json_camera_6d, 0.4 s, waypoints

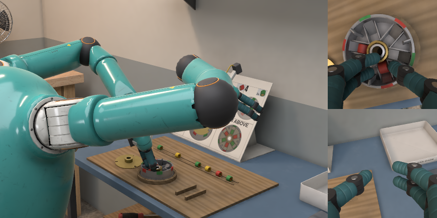R 236 6 1324, 73 44 52, 46 25 -85, 27, tips 0 -23 146, 12 21 146, -12 22 146. L -39 178 1542, 24 80 55, 30 48 -82, 14, tips 0 17 145, 12 -11 146, -12 -18 146. Base. Camera 674, 0 -96 -29
{"right": {"position": [0.236, 0.006, 1.324], "rotation": [0.508, -0.861, 0.018, 0.459, 0.254, -0.852], "gripper": 0.027, "thumb": [0.000, -0.023, 0.146], "index": [0.012, 0.021, 0.146], "middle": [-0.012, 0.022, 0.146]}, "left": {"position": [-0.039, 0.178, 1.542], "rotation": [0.921, -0.369, 0.125, 0.303, 0.477, -0.825], "gripper": 0.014, "thumb": [0.000, 0.017, 0.145], "index": [0.012, -0.011, 0.146], "middle": [-0.012, -0.018, 0.146]}, "base": [0.000, 0.000, 0.000]}

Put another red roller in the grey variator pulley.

{"right": {"position": [0.236, 0.006, 1.324], "rotation": [0.508, -0.861, 0.018, 0.459, 0.254, -0.852], "gripper": 0.027, "thumb": [0.000, -0.022, 0.146], "index": [0.012, 0.022, 0.146], "middle": [-0.012, 0.023, 0.147]}, "left": {"position": [-0.008, 0.145, 1.531], "rotation": [0.895, -0.440, 0.070, 0.313, 0.512, -0.800], "gripper": 0.015, "thumb": [0.000, 0.017, 0.145], "index": [0.012, -0.015, 0.146], "middle": [-0.012, -0.017, 0.146]}, "base": [0.000, 0.000, 0.000]}
